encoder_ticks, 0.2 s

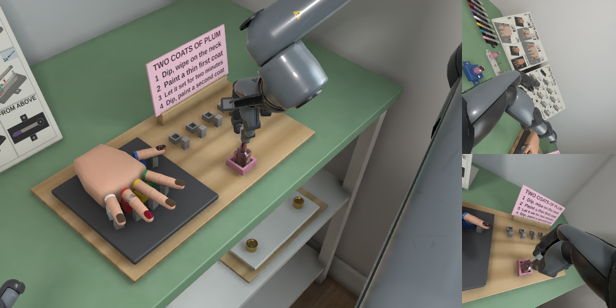R joints 101 96 -131 131 -141 64 -61, 413 -357 97, 4 -2 -100, 70 -72 4, 8, tips 17 34 123, 24 58 125, 6 59 125, -14 43 56. L joints -34 22 0 130 -87 22 -143, 441 168 267, 48 -86 15, -86 -43 28, 96, tips 17 13 122, 29 -106 123, 6 -107 125, -18 -107 121. Torso joints 684. Base. Camera 133 280 702, 31 -65 -69, -87 -49 8
3203,3137,559,3534,446,2777,1356,8,17,34,123,24,58,125,6,59,125,-14,43,56,1656,2303,2051,3530,1054,2299,426,96,17,13,122,29,-106,123,6,-107,125,-18,-107,121,684,0,0,2048

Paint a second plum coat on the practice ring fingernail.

3193,3154,585,3541,456,2786,1334,0,19,47,119,24,50,122,6,51,121,-14,43,56,1656,2305,2052,3531,1052,2299,430,96,17,13,122,29,-106,124,6,-107,125,-18,-107,121,683,0,0,2048
